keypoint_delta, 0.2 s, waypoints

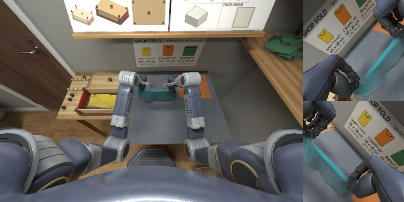R 121 571 418, 0 100 0, -27 0 96, 0, tips 16 32 124, 21 46 124, 7 44 124, -13 47 122, -28 49 109. L -53 571 422, 0 100 0, -28 0 -96, 0, tips 14 -34 123, 21 -45 124, 6 -44 124, -13 -47 122, -27 -49 109. Base. Head 0 60. Camera 725, 0 87 50, 100 0 0

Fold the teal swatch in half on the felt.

R499504487500499500500499500t503535483i498482491m498493496r500501500l500500500 L499504486500499500500499500t506469485i496517491m499506496r500500500l500500500 B500500500
